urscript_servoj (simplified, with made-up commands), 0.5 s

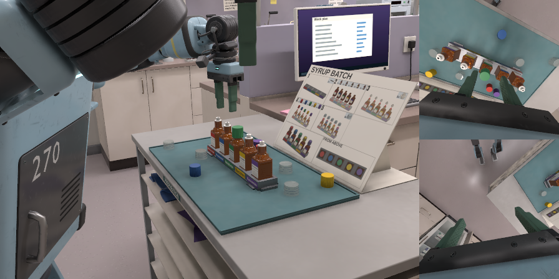R joints 126 18 -73 84 -69 115 -106, 426 -75 401, 0 0 -100, 0 100 0, 110. L joints 94 84 -68 113 -86 102 -113, 365 457 199, 1 0 -100, -61 79 -1, 50. Torso joints 494. Base. Camera 425 -631 457, -10 95 -31, 100 9 -5
right: servoj([2.1957, 0.3203, -1.2733, 1.4646, -1.2078, 2.0069, -1.8575])
right: rq_move(0)
left: servoj([1.6429, 1.4657, -1.1802, 1.9779, -1.4946, 1.7811, -1.9698])
left: rq_move(140)
set_torso([0.494])
set_base([0.000, 0.000, 0.0000])

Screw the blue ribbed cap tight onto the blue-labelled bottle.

left: servoj([1.5956, 1.6113, -1.1376, 2.2401, -1.4258, 1.7370, -0.8520])
set_base([0.000, 0.000, -0.0002])
